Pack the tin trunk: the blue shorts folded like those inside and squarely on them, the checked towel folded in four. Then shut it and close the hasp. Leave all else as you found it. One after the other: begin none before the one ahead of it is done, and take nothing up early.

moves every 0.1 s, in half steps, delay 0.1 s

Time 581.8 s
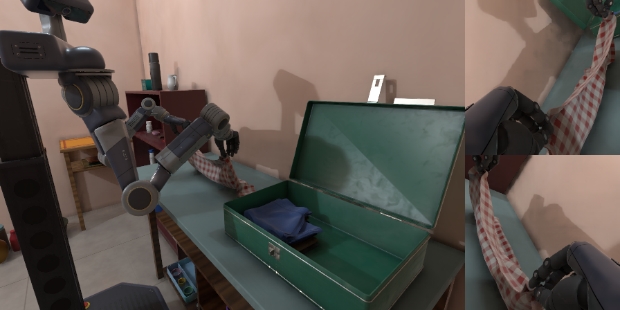C516 R486569476505596529516471594000t516547622i526553625m504554625r487547622l472550609e432576406 L433569550529596496405529514000t515449620i523446624m503447624r487450621l472448609e353580523

R460526473494498501500 L460526473500502504500
R460526473495498503500 L460528473501500506500
R460528473495498503500 L462528472501500506500
R460526473494498501500 L461526470501502506500
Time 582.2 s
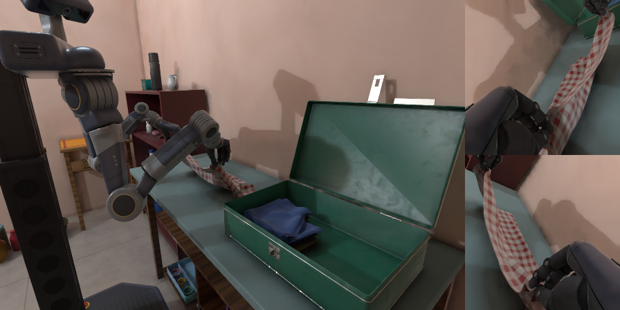C516 R478575470504597525516474595000t516547622i526553625m504554625r487547622l472550609e421580409 L425575544525597496404526515000t515449620i523446624m503447624r487450621l472448609e346582513

R459526471494498501500 L459526471
R459526471494498501500 L460526473500502504500
R460524473494500501500 L462526472501502506500
R460524473494500501500 L461526470501502506500
